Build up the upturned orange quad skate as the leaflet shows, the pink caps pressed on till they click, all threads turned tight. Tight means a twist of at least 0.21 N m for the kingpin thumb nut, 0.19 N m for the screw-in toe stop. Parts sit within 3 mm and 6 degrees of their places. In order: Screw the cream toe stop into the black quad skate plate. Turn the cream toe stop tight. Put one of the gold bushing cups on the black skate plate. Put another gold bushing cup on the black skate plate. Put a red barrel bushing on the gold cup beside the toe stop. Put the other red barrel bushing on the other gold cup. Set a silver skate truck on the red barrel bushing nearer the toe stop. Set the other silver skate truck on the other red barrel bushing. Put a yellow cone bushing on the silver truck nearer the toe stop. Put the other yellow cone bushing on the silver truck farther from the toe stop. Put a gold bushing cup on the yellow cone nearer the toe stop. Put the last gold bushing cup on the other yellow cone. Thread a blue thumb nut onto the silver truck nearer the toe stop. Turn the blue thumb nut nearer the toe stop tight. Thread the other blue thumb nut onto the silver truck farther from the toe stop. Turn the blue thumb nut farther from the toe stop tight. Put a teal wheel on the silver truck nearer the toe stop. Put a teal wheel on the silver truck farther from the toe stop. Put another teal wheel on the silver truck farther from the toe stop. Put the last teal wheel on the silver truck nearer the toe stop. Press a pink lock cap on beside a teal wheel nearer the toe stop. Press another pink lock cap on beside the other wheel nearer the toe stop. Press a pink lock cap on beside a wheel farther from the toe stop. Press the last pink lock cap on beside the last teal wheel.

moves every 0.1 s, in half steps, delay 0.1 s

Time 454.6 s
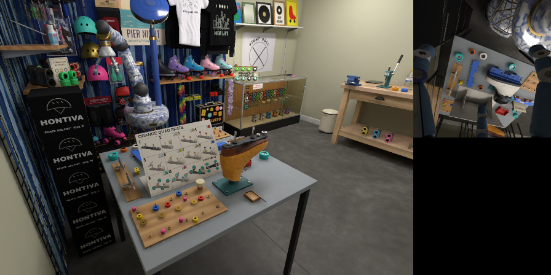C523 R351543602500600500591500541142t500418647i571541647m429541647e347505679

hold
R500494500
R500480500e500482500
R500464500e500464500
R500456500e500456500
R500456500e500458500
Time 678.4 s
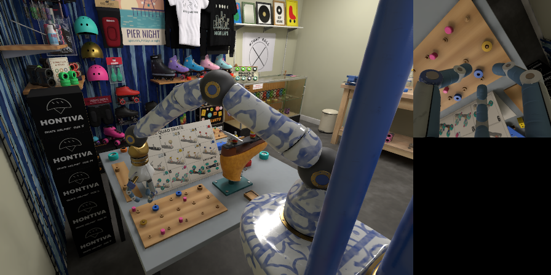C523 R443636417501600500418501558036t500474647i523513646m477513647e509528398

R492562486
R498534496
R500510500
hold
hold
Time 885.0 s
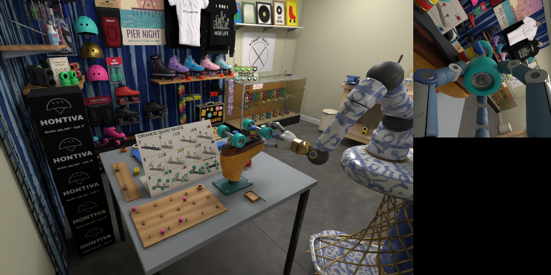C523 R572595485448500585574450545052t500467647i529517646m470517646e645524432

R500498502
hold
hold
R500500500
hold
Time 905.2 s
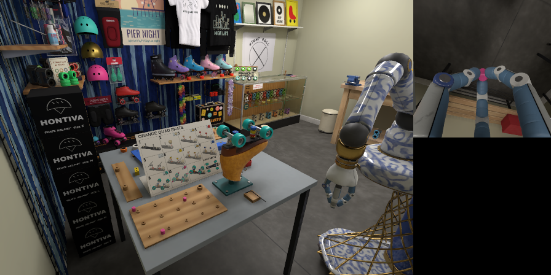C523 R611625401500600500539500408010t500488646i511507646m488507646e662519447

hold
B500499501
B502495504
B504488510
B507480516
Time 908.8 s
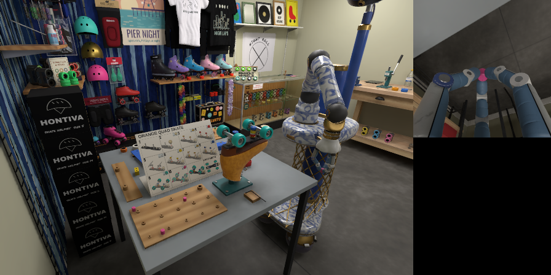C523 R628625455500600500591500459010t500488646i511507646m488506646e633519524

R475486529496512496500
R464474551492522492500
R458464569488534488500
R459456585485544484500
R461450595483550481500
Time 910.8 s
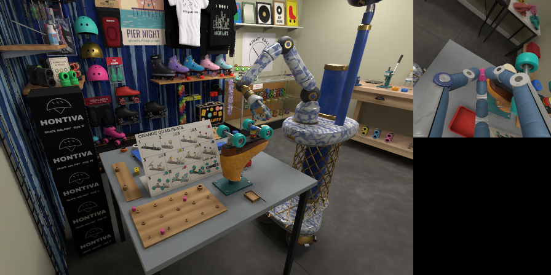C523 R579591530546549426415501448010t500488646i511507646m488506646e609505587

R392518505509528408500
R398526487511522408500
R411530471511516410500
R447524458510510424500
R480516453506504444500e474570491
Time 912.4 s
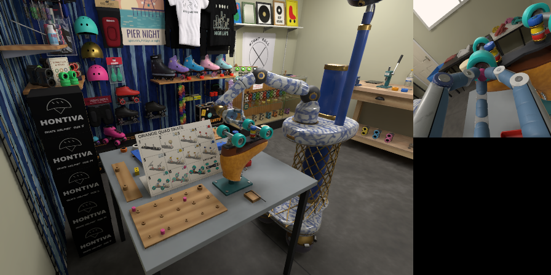C523 R549595522553503415456586476010t500488646i511506646m488506646e580545586

R508502492
R506502494
R504502496
R504500496
hold
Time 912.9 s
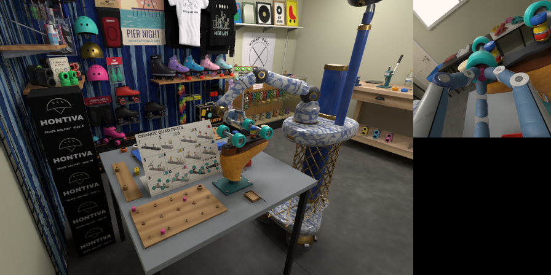C523 R550596520553504415456586476010t500488646i511506646m488506646e580545585

R502500498t499512494i485490490
hold
hold
R502498496t499514493i482489488m519491488
R506498490t499517491i479487485m523488485
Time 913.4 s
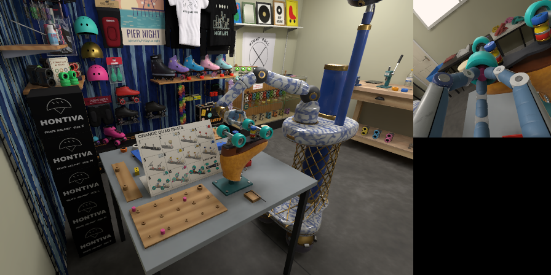C523 R551596519553504415456586476010t500488646i511506646m488506646e580544585

R508500488t499518490i478486484m523488484
R506500490t499518490
R506500490t499518490m523488484
R508500488
hold
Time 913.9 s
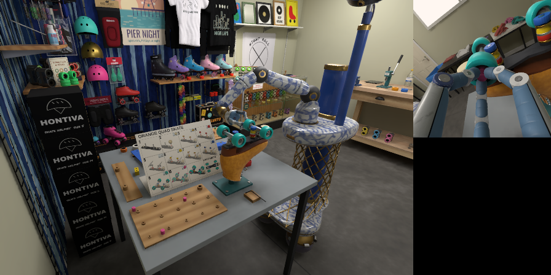C523 R552596518553504415456586476009t500488646i511506646m488505646e581543584

hold
R502500496
R498500500
R496500502
R494500504
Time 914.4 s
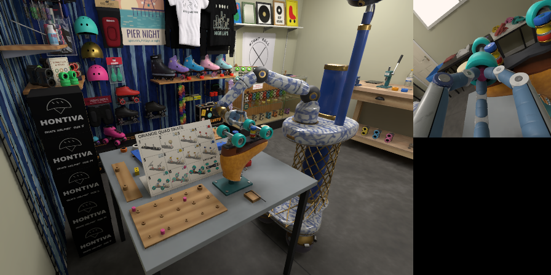C523 R552596518553504416456586476009t500488646i511506646m488505646e581544584

R496500504
hold
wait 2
Rt499509495i488493493m512494493
Rt500499500i499500500m501500500
Ri501500500m499500500
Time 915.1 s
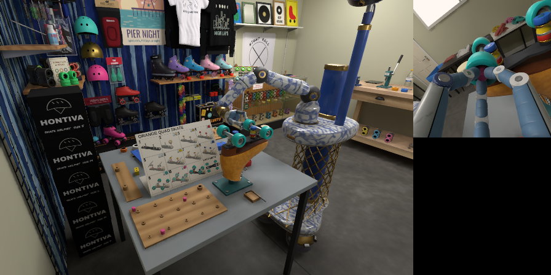C523 R552596518553504416456586476009t500488646i511506646m488506646e581544584

R494500506502500500500t500499500i501501500m499501500
R487498520t500499499i501501499m499501499
R483494535504500502500t500498499i502501499m499501499
R491472540514500512500t500493500i506503500m495503500
R507446540527498521500i506503501m495503501
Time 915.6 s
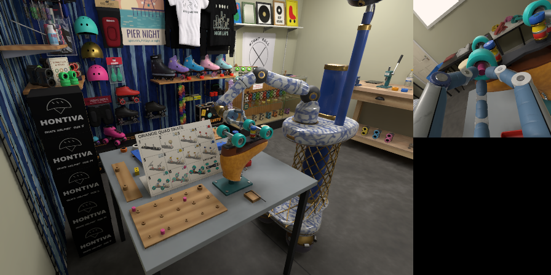C523 R549596522553505416455587477014t500485646i513507646m486507646e580544586

R531434527533498525500m496503501
R546436511537498527500
R558442498539496529500i501501500
R566450492541496529500
R576462486539496529500
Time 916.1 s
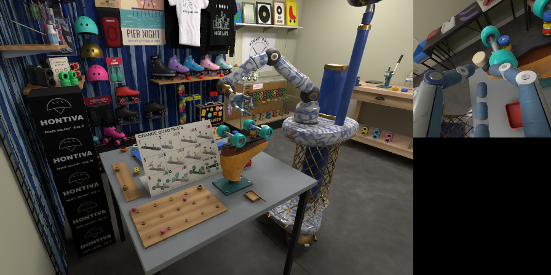C523 R558581528549542424437578503027t500478646i519510647m481510647e598515583

R579472481537496527500
R571476480529496521500
R555480480518496513500
R532490487
hold
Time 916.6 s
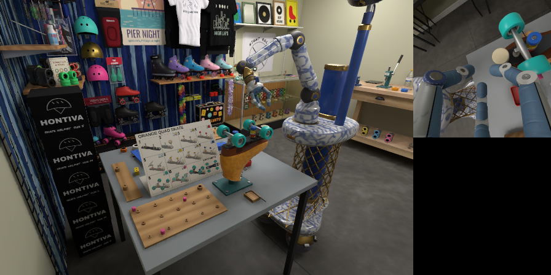C523 R576574523538571441422559521027t500478646i519511646m481510647e624496577

hold
R498498500500500500500
hold
R500500500 B499502498
B498505496
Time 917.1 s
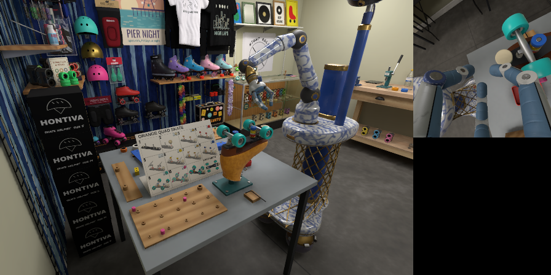C523 R578574522538572442422559522027t500478646i519511646m481510647e625496577

B497509493
B496513489
B495517486
B494521483
B492524481
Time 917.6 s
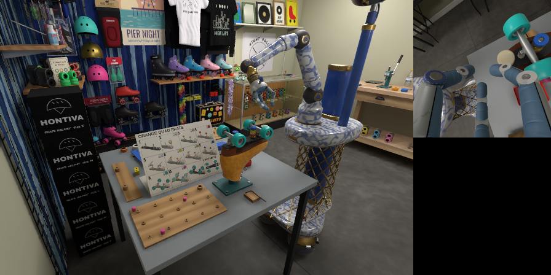C523 R580574522537572441423559524027t500478646i519511646m481510647e629496575

B491527478
B490530476
B490533473
B489535471
B488538469
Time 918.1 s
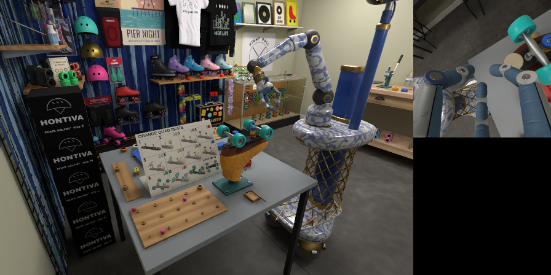C523 R586574519531572438425559531027t500478646i519511646m481510647e640496567

B488541467
B488543465
B487544464
B486545463
B486546462
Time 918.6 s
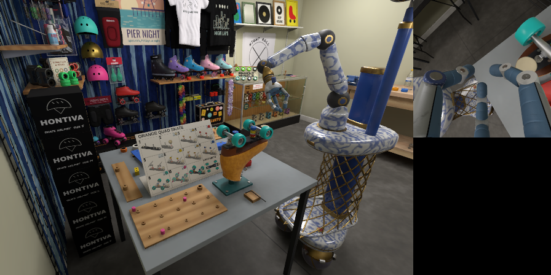C523 R594574514523572435430559540027t500478646i519511646m481510647e654496556

B486548461
B485548461
B485548461
B486548461
B486548461
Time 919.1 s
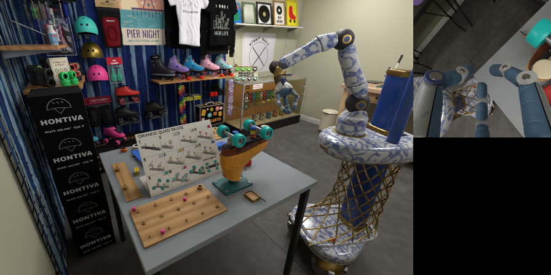C523 R603574508513572432436559550027t500478647i519511646m481510647e668496540

B486547462
B486546463
B487544464
B487542465
B487541467
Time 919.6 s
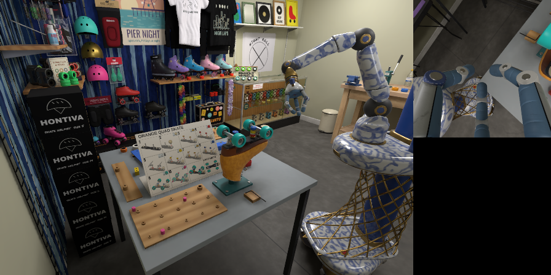C523 R611574500503572431444559558027t500478646i519511646m481510647e680496522

B488539469
B489536471
B490533473
B490530475
B491527478
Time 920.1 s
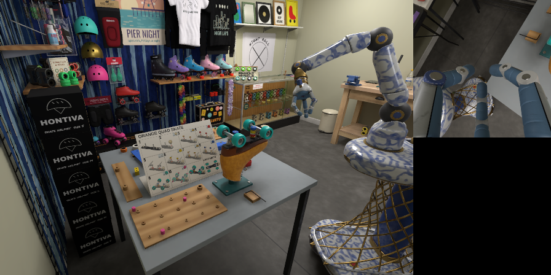C523 R616574493495572431451559565027t500478647i519511646m481510647e687496507

B493524480
B494521483
B494517486
B495513489
B497509492
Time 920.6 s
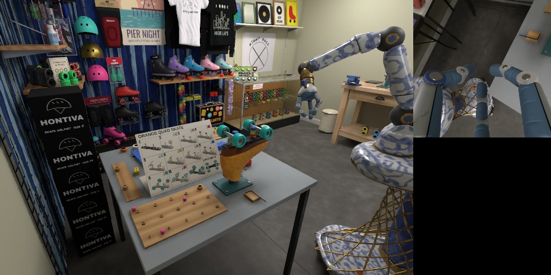C523 R619574488490572431456559568027t500478647i519511646m481510647e691496498

B498506495
hold
hold
hold
hold
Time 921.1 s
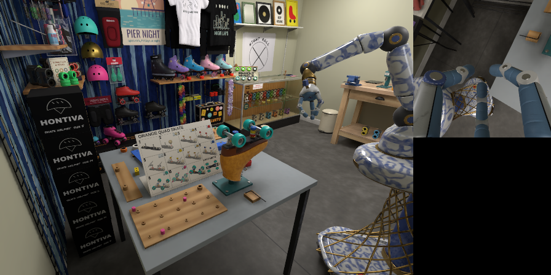C523 R620574487489572431457559569027t500478646i519511646m481510647e692496495

hold
hold
B501503498
B503508495
B505514493
